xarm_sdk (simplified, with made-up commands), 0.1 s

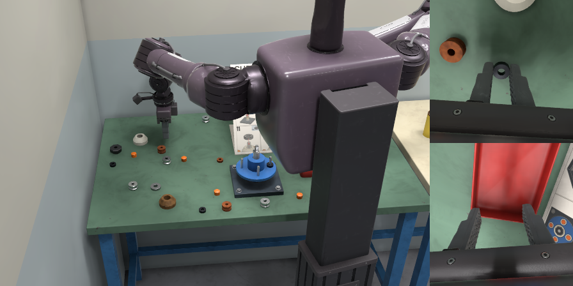R 295 -198 112, 0 0 -100, 100 5 0, 51. L 611 277 35, 0 0 -100, 97 -23 0, 20. Base. Camera -929 546 1047, 79 -23 -56, -29 -96 -2
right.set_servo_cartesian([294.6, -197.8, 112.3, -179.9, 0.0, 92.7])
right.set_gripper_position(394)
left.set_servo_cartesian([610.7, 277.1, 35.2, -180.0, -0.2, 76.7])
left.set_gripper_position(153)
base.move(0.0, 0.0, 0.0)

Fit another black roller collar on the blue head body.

right.set_servo_cartesian([294.3, -197.6, 112.5, -180.0, 0.0, 92.8])
left.set_servo_cartesian([579.4, 258.9, 51.3, -179.9, -0.1, 70.5])
left.set_gripper_position(110)
base.move(-0.1, 0.1, 0.0)
